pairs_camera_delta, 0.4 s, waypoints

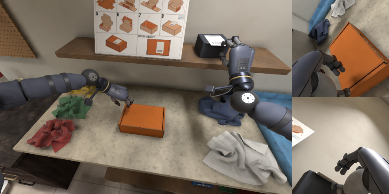R 304 -184 491, 7 -58 82, 2 -82 -58, 24, tips 15 27 125, 24 66 126, 6 66 125, -10 40 66, -22 39 60. L -120 40 675, 6 51 86, -99 -10 12, 36, tips 15 -22 124, 23 -72 126, 6 -72 125, -10 -40 66, -21 -39 60. Base. Head 8 45. Camera 1464, 0 -71 -71

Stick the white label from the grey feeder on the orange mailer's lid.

R: position x=+3 y=-32 z=+32 rotation rx=-0.1 ry=+0.0 rz=+0.0 grip=+1 thumb thumb_x=+0 thumb_y=+0 thumb_z=+0 index index_x=+0 index_y=+0 index_z=+0 middle middle_x=+0 middle_y=+0 middle_z=+0 ring ring_x=-1 ring_y=+0 ring_z=+0 little little_x=+1 little_y=+0 little_z=+0 | L: position x=+0 y=+0 z=+0 rotation rx=-0.1 ry=+0.0 rz=+0.0 grip=-1 thumb thumb_x=+0 thumb_y=+0 thumb_z=+0 index index_x=+0 index_y=-1 index_z=+0 middle middle_x=+1 middle_y=+0 middle_z=+0 ring ring_x=+0 ring_y=+0 ring_z=+0 little little_x=+0 little_y=+0 little_z=+0 | base forward=+0 left=+0 turn_left=+0.0
